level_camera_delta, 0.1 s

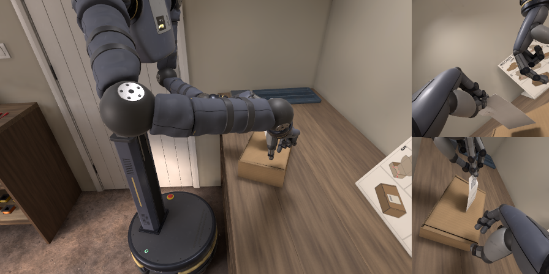R 187 433 557, -1 100 7, 56 -5 83, 28, tips 15 25 124, 24 69 126, 6 68 125, -10 40 66, -21 39 59. L 183 386 711, 81 56 -17, -53 82 21, 0, tips 14 -42 124, 23 -49 125, 3 -51 124, -10 -43 56, -22 -42 51. Base. Camera 1439, -3 55 83, 100 5 0

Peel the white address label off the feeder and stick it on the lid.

R500500500500500500499t500500500i500499500m500500500r500500500l500500500 L508501461501504499500t505481492i497510496m502510494r500500500l500500500
